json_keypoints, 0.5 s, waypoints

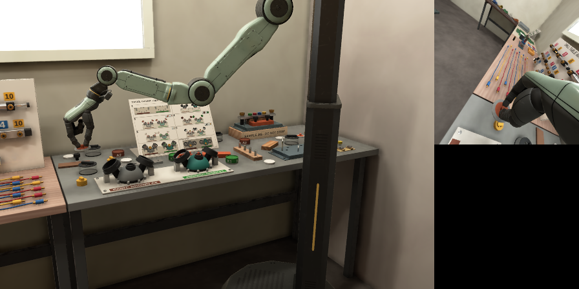R 726 314 181, -5 -5 -100, 85 53 -6, 0, tips 20 44 149, 21 71 150, 8 53 79, -13 50 70. Base. Camera -71 1547 568, 22 -94 -27, -97 -23 0
{"arm": {"points": [731.5, 319.3, 301.0, 717.5, 308.5, 181.9, 734.4, 319.0, 180.6], "thumb": [20.0, 43.6, 148.6], "index": [21.5, 70.9, 150.1], "middle": [8.4, 53.2, 78.9], "ring": [-13.4, 50.4, 69.7]}, "base": [0.0, 0.0, 0.000]}

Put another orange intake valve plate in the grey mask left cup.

{"arm": {"points": [731.4, 319.5, 194.6, 717.5, 308.7, 75.5, 734.4, 319.3, 74.3], "thumb": [21.3, 49.6, 146.8], "index": [22.3, 65.3, 148.5], "middle": [8.4, 53.1, 79.1], "ring": [-13.4, 50.0, 70.0]}}
